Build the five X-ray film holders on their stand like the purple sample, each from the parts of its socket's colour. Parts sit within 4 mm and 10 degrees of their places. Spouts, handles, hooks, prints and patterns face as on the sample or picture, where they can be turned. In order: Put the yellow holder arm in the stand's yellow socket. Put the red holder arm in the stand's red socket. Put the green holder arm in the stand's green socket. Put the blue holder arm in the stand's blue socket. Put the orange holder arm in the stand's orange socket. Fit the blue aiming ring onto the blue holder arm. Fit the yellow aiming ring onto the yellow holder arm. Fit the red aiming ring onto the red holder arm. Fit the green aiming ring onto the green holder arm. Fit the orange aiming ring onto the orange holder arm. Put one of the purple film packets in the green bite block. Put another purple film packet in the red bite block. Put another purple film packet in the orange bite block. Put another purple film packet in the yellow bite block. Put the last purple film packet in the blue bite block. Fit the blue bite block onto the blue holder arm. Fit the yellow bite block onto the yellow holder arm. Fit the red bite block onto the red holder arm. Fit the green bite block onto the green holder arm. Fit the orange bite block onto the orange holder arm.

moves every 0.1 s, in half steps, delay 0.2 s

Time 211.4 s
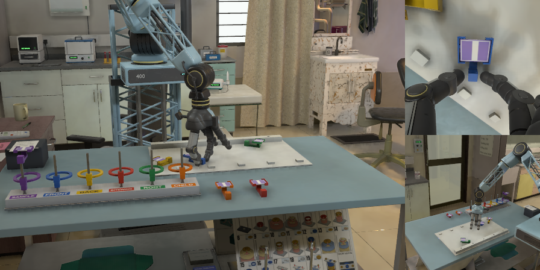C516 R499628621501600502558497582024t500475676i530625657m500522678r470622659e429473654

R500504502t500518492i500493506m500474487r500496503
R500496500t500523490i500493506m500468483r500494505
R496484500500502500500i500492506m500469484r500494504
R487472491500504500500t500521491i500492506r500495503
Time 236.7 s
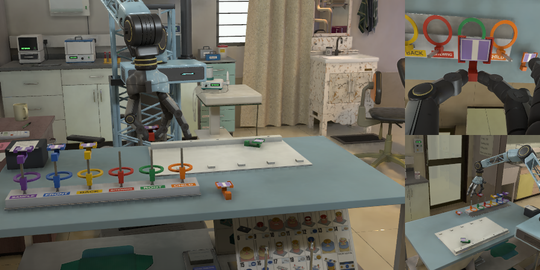C516 R461588556503600502599497517010t500482675i530598675m500516678r470597675e417479653

R427522502
R458524501
R484516500
R494506499
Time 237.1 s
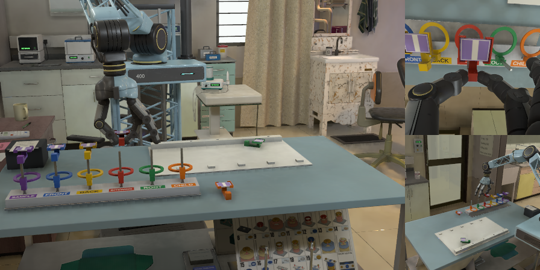C516 R443592556503600502599497517010t500482675i530596676m500516678r470595676e406479656

hold
hold
R502506498504500498500
R502512498506500497500
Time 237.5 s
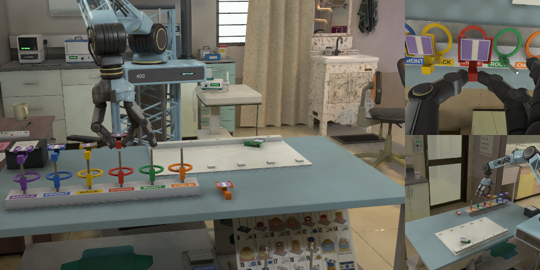C516 R441593556503600502599497517010t500482675i530596676m500516678r470595676e405480656

R502516498
R502516498
R502514500
R500518500
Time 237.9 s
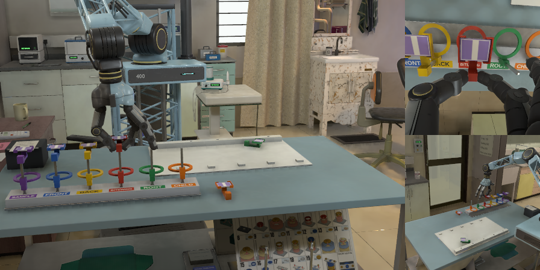C516 R442596556504600505598495517010t500482675i530596676m500516678r470595676e405484654

R498524500
R500528500
R500528502
R500526502t500515494i500499501m500476489
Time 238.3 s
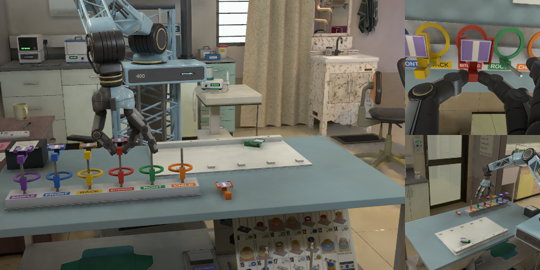C516 R441598556504600505598495517009t500483675i530596676m500516678r470595676e405485654

R500522502
R500522502502498500500m500474488
R502516502t500517493m500472487
R502510502t500519492m500469485
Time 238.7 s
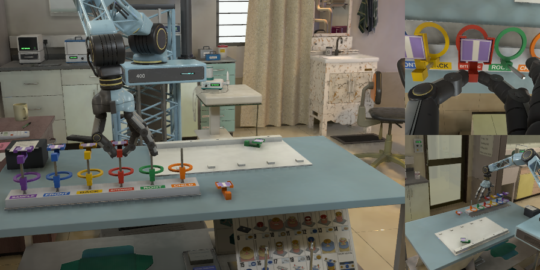C516 R441600556504600504598495517009t500483675i530595676m500516677r470595676e405486653

R502508502m500468485
R500506502e492508499
Re494508497
R500506500
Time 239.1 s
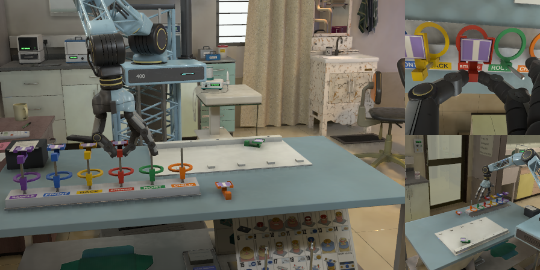C516 R442600556504600505598495517009t500483675i530595677m500516677r470595676e405486653

hold
Rm500469485
hold
R498506502t500518492m500470486
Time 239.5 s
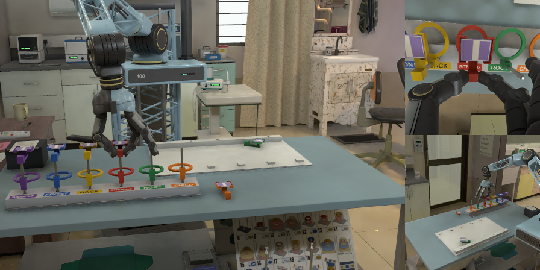C516 R442600556504600505598495517009t500483675i530595677m500516677r470595676e404486653

hold
R498506500
R498506500
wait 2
R498502500t500509497m500484494
R500498500t500501500m500499500
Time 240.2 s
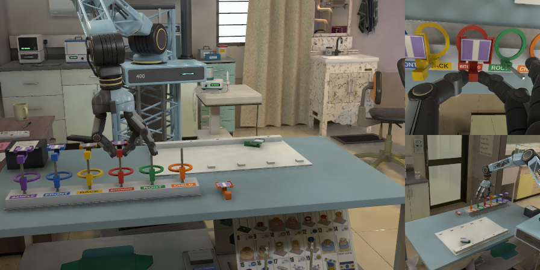C516 R441600556504600505598495517009t500483675i530595677m500516677r470595676e404486653

R500498500t500499500m500501500
hold
Rt500499499m500500499
R500498500
R500490502t500495500i500502499m500504500r500502499
